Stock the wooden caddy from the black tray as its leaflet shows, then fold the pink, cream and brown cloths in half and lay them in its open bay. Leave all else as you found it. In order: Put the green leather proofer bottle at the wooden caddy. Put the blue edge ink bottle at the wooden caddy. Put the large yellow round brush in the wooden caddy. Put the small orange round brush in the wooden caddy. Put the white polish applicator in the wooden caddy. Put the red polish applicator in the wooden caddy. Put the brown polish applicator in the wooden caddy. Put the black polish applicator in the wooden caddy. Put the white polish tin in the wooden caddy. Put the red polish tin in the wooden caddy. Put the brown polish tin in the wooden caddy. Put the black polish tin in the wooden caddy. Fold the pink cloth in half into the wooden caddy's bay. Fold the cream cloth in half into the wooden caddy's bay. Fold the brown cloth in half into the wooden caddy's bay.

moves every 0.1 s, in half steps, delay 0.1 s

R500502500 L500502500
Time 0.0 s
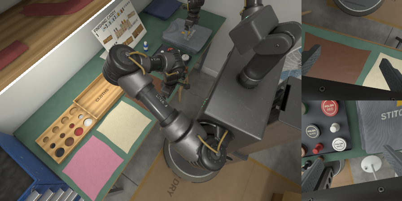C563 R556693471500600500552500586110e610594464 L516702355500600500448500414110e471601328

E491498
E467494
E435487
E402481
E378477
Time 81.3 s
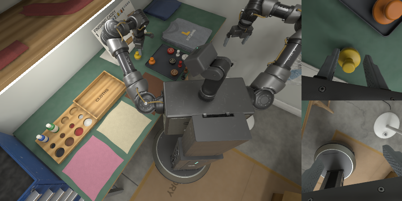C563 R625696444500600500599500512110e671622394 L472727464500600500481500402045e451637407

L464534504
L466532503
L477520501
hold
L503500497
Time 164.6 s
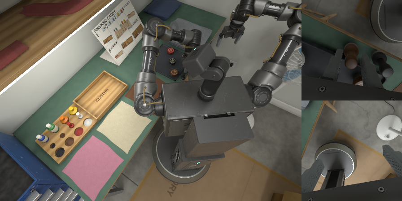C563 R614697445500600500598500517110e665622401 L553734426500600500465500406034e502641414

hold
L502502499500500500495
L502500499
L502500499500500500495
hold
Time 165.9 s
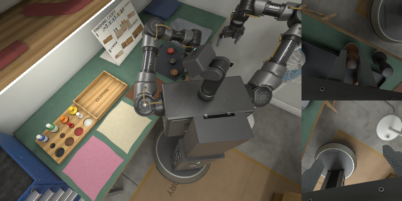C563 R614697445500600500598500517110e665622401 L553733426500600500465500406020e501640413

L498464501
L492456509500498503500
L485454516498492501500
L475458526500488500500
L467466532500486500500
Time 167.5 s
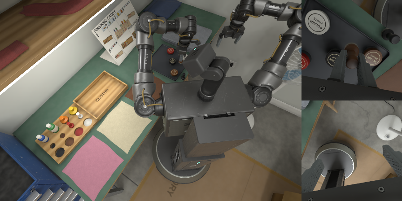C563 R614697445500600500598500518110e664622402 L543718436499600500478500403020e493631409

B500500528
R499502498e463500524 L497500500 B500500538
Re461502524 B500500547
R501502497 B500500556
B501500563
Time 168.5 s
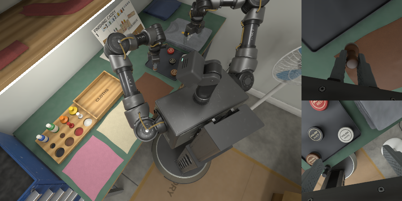C563 R551697457500600500581500558110e616623440 L491718418499600500521500402020e458631373

B500500575
B500500570
B500500565
B500500558
B500500548
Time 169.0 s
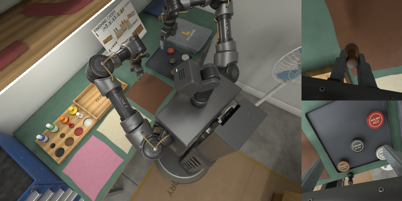C563 R514697451501600500564500577110e581623451 L466718398500600500546500411020e445631346

L506500502 B500500540
R508502501 B500500529
B500500518
R508502503 B499500507
Re465482480 L504500503
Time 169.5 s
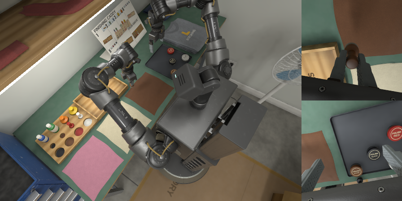C563 R501697446500600500556500583110e568623453 L459718389500600499554500416020e443630335

hold
R504500499
hold
hold
R504502501 L495502493500498500500
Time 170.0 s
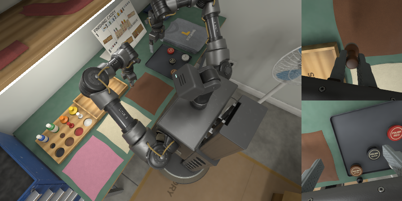C563 R502697446500600500556500583110e569622452 L459718389500600500554500416020e443630335

R504502499 L484502483500496500500
L470502471500492500500e457494451
L459500463500490500500e458486443
L449500451500488500500e448488429
L440502442500486500500
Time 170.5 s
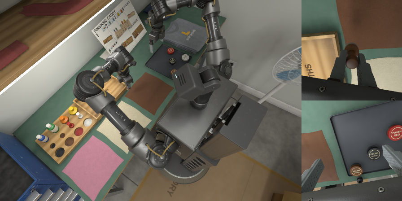C563 R502697446500600500556500583110e569622452 L451718382500600500559500419020e437628327

L431502436500484500500
L424502431500482500500
L422502429500482500500
L424502429500482500500
L424502429498482502500
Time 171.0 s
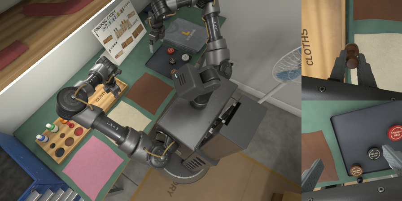C563 R502697446500600500556500583110e569622452 L429718363500600500572500430020e425628308

L424502429498482502500
L424502429500482500500
L424502429500482500500e469514412
L422502429500482502500
L424502431500482502500
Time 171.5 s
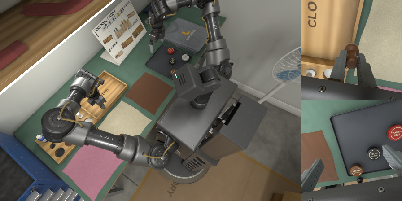C563 R502697446500600500556500583110e569622452 L411719347500600500581500441020e419630289

L424502429500482500500
L424502429500482500500
L424502429500482500500
L424502429500482502500
L424502431500482502500
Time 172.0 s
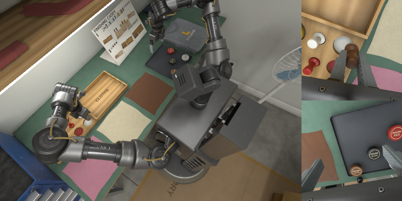C563 R502697446500600500556500583110e569622452 L389719327500600500590500455020e415633274

L424502433500482502500e493520470
L419504438500480500500e492520489
L415508448500478502500e487528508
L415512460500478502500e481540529
L422516471500478502500
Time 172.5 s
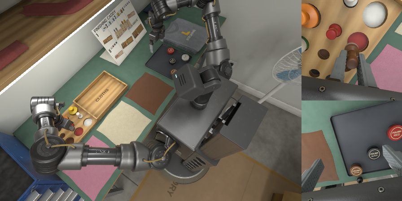C563 R502697446500600500556500583110e569622452 L370720315500600500596500470020e414637270

L434516481498480500500
L448514486498482500500
L461510490500486500500
L475508492500492502500
L491506494500496502500
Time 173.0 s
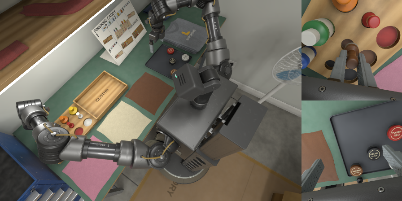C563 R502697446500600500556500583110e569622452 L355723311501600500599499484020e412642279

hold
hold
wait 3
L512504498
hold
hold
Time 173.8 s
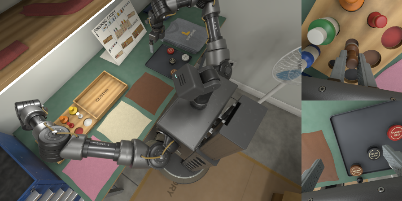C563 R502697446500600500556500583110e569622452 L354723310500600500599500484020e412642280

L511502498
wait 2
L511506498
L511510498
L511512498
L511514498
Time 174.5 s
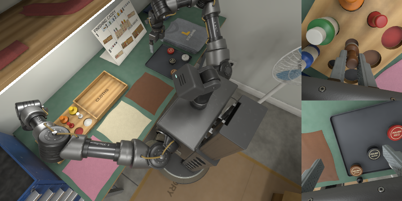C563 R502697446500600500556500583110e569622452 L354724310500600500599500484020e412643279

L511514498500498500500
L511514498
L510512500
L510512500
L510514500
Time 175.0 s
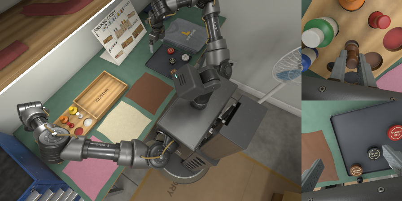C563 R502697446500600500556500583110e569622452 L354727310500600500599500485020e411644279

L511514498
L511514498
L511514498
L511514498
L510514500
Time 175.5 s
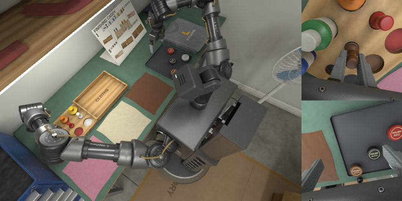C563 R502697446500600500556500583110e569622452 L354730310500600500599500485020e411646278

L510514500
L510514500
L509512497
L509512497
L511510498
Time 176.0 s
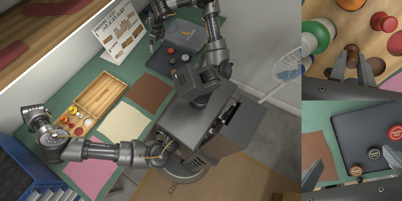C563 R502697446500600500556500583110e569622452 L354733310500600500599500485020e410647278

R504502499 L510502500
hold
L509502497
hold
hold
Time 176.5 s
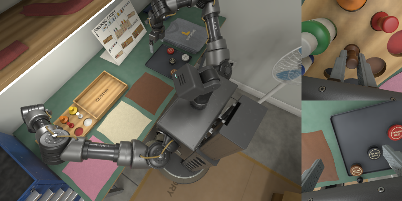C563 R502697446500600500556500583110e569622452 L354733310500600500599500485020e410647278

hold
L508502499500500500515
hold
hold
hold
hold
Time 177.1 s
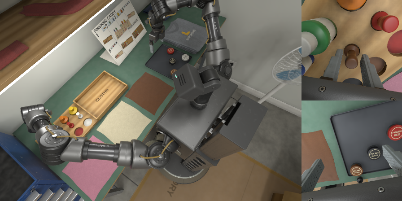C563 R502697446500600500556500583110e569622452 L354733310500600500599500484035e410647278

hold
L511490498
L511476498
R504502501 L512458500
L518448501500500498500
L541454511500508498500
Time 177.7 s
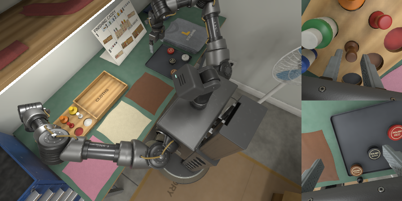C563 R502697446500600500556500583110e569622452 L355724310500600500599500484035e412643278

L566466519500518500503
L589478526498524500500
L600484532498526500500
L605490541500526498500
L604496547500526498500
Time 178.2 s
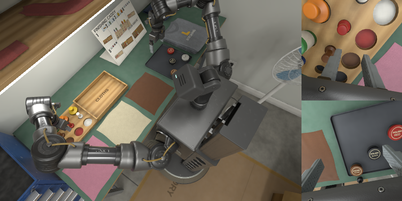C563 R502697446500600500556500583110e569622452 L374719317499600500594501466038e414636269

L601500551500524498500
L601504554500522498500
L602504557500522498500
L602504559498520498500e501498533
L600504556498520500500e502496539
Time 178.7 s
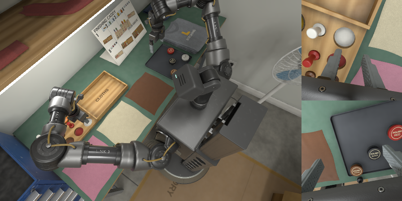C563 R502697446500600500556500583110e569622452 L398719330499600500585500448038e415633273

L602504559500520500500e502498541
L602504557500520498500e501502543
L602504557500520498500e503502547
L602504557500520498500e504502549
L600502556500520498500
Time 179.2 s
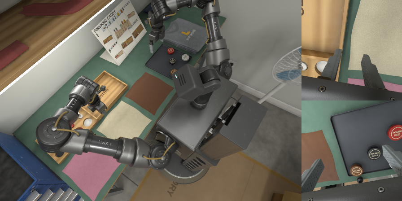C563 R502697446500600500556500583110e568622452 L422720344499600500575500434038e418630288

L598502556500520498500
L598502556500520500500
L600504556500520500500
L598504556500520500500
L598502556500520500500e525500559
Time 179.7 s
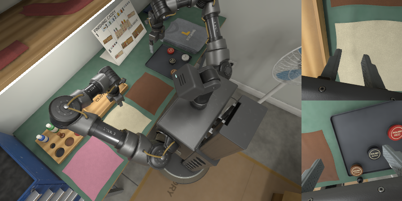C563 R502697446500600500556500583110e568622452 L446720358499600500563500422038e425628308

L598502556500520500500e529500557
L598502556500520498500e532502556
L597504554500520498500
L593504553500518500500
L588504548500518500500
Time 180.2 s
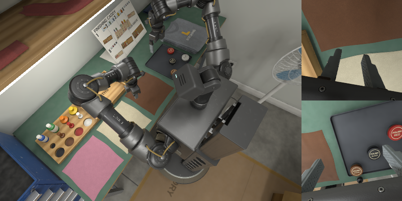C563 R502697446500600500556500583110e568622452 L471721373500600500547500412038e439627328

L576502542500516500500
L561502534502512500500
L546502528502508500500
L533502519500506500500
L518500511500504500500
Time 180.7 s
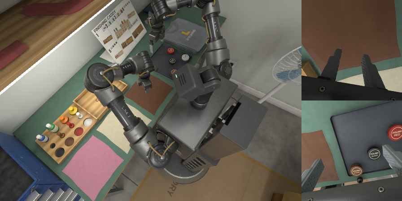C563 R502697446500600500556500583110e568622452 L483721380500600500540500408038e449628339

hold
L504500501
hold
hold
B500500497
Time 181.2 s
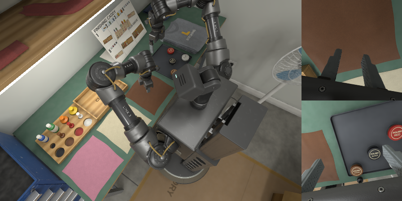C563 R502697446500600500556500583110e568622452 L484721380500600500539500408038e450628339

B500500489
B500500478
R508502503 B500500466
B500500455
L506502505 B501500446
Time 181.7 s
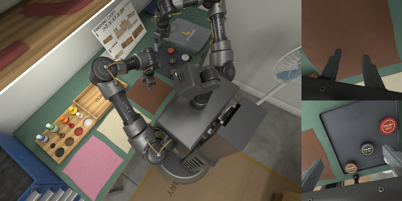C563 R516697450500600500564500577110e583622450 L491721387500600500529500404038e453628350

B501500439
R506502500 L504502502 B501500433
B500500427
B500500425
L504500499500502500500 B500500422
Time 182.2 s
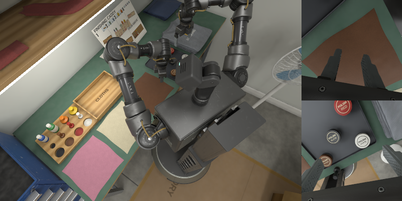C563 R553697456500600500582500558110e618622439 L513721401500600500504500400038e467628376

B500500422
L502500499500500500500 B500500426
B500500431
B500500436
B500500444
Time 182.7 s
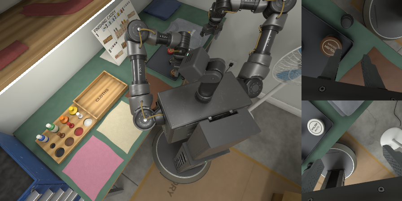C563 R592697452500600500594500533110e650622417 L538721410500600500476500403038e487628398

B500500454
B500500463
R499500498 B500500474
L500502500 B500500486
R500502500 L499502498
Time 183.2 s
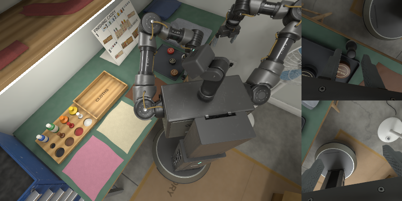C563 R609697446500600500598500521110e662622405 L551721411500600500464500407038e498628406

hold
hold
hold
L504500499
R503502498
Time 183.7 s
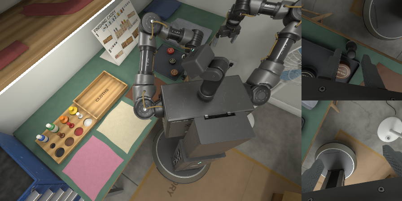C563 R609697446500600500598500521110e662622405 L550721411500600500464500407038e498628406

hold
hold
hold
hold
R502502496 L499512498
L493522500
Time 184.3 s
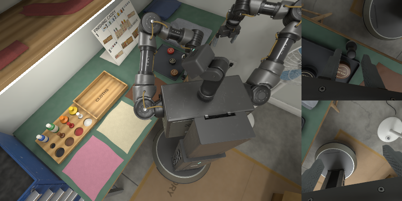C563 R609697446500600500598500521110e662622405 L550722411500600500464500407038e498628406

L488532501
L490536502
L494542502
L497542499
L501538497
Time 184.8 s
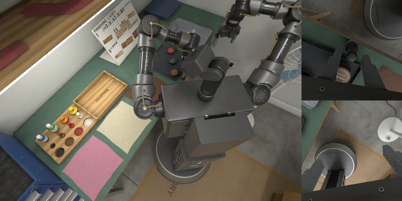C563 R609697446500600500598500521110e661622405 L547731412500600500464500407038e496635409

L503530498
hold
L503508501
hold
hold
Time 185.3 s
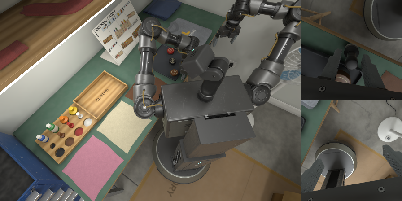C563 R609697446500600500598500521110e662622405 L547735412500600500464500407038e497638410

L502500499
hold
hold
L503500501
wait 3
L502500499500498500495
hold
hold
L504502499500500500495
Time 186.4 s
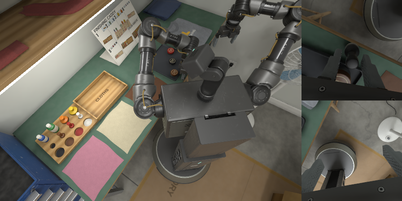C563 R609697446500600500598500521110e661622405 L547734412500600500465500406033e497638410

hold
L503502498500502500495
hold
L502502499501500502495
hold
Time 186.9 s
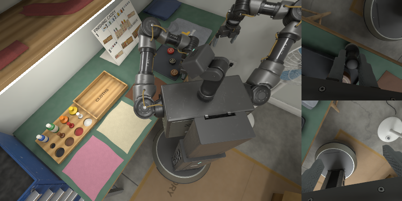C563 R609697446500600500598500521110e661622405 L547734412500600500464500407020e497638410

L503500501500500500495
L503500501500500500500
hold
hold
L503502498
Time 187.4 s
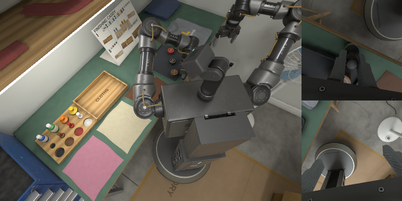C563 R609697446500600500598500521110e661622405 L547734412500600500464500407020e497638410

hold
hold
hold
L502492499
L502484499
L502472499
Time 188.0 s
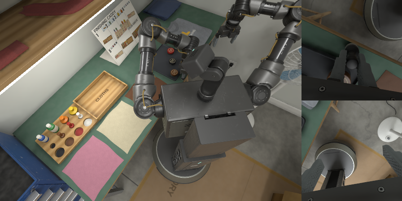C563 R609697446500600500598500521110e661622405 L547733412500600500464500407020e497637410

L499464503
L491458511500496500500
L482456520498492501500
L473462531498488501500
L467470537500486500500
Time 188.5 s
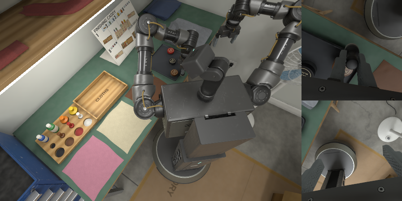C563 R609697446500600500598500521110e661622405 L544723416500600499468499405020e492630407

L469478536500486500500
L475484530500488500500
L480488521501492502500
L488492514501494502500
L496494508
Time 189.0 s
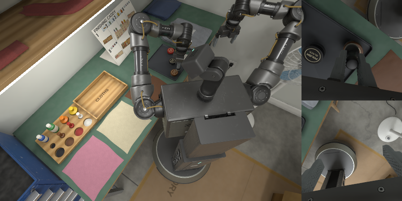C563 R609697446500600500598500521110e662622405 L537719423500600500477500403020e486628406

L499498503
hold
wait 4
L504502499
hold
hold
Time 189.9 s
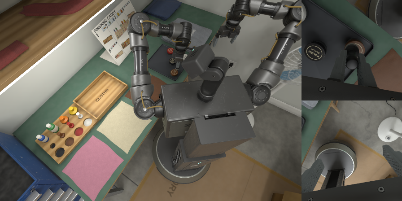C563 R609697446500600500598500521110e662622405 L537719423500600500478500403020e485628406

L503500498
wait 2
B500500503
B501500510
B502500522
R500502500e464506525 B504500534
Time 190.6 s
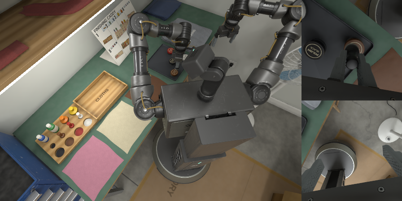C563 R605697448500600500597500524110e658622409 L534718423499600500481500402020e482628404

L497502499 B505500544
B506500553
R501502497 B506500561
R501500497 B507500568
B508501573
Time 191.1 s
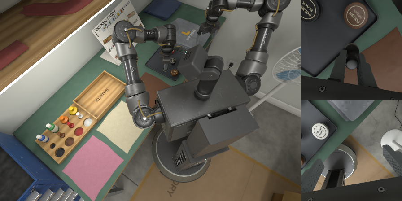C563 R570697459500600500589500546110e635624432 L507719418500600500505500400020e464628389

B508501575
B508501577
B508501575
L504500497 B507501575
R504502497 B507501570
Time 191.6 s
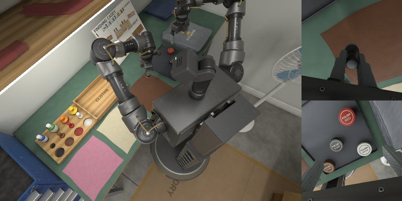C563 R530697462500600500573500568110e597624454 L480719405500600499531499405020e445628364

B507501564
R504502500 B506501557
L500498496 B505501548
B504501539
R490494481 L490500483 B503501530
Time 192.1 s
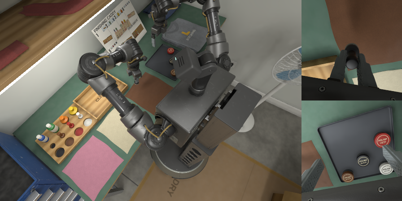C563 R500697457500600500558500582110e563622461 L463719392500600499549499413020e433628340

B502501518
B500501507
R515506509e491492492 L512500510
hold
hold
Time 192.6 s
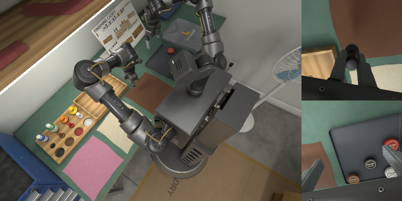C563 R496697456500600500555500583110e559620460 L461718389500600499552499415020e433628337

hold
R502502500
hold
hold
hold
